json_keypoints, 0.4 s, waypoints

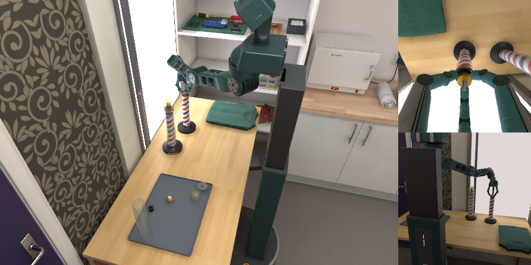R 499 -423 303, 0 0 -100, 56 83 0, 30, tips 0 -24 152, 19 11 152, -20 12 152. Base. Camera -56 1059 1271, 23 -73 -64, -96 -29 -1
{"arm": {"points": [498.8, -422.4, 423.3, 484.8, -443.2, 303.3, 513.1, -401.9, 303.3], "thumb": [0.0, -24.1, 151.7], "index": [19.4, 11.2, 152.0], "middle": [-20.4, 11.8, 152.1]}, "base": [0.0, 0.0, 0.000]}

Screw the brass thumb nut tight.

{"arm": {"points": [499.0, -422.6, 422.6, 487.5, -447.8, 302.6, 510.7, -397.5, 302.6], "thumb": [0.0, -26.3, 151.7], "index": [22.0, 13.0, 152.1], "middle": [-22.2, 12.6, 152.3]}, "base": [0.1, 0.0, -0.001]}
